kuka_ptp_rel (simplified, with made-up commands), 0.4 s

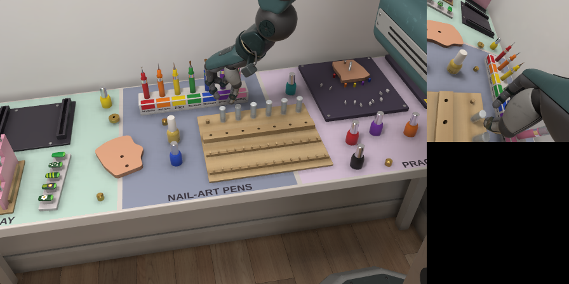R joints -47 66 111 -33 0, 389 372 73, 0 -1 -100, 68 73 0, 10, tips 15 29 124, 15 65 126, 7 44 74. Torso joints 825. Base. Camera -391 500 674, 72 -9 -68, -17 -98 -5

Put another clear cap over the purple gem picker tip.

PTP_REL {A1 -0.26, A2 0.87, A3 -0.53, A4 -0.30, A5 0.07}
GRIP(10.6)
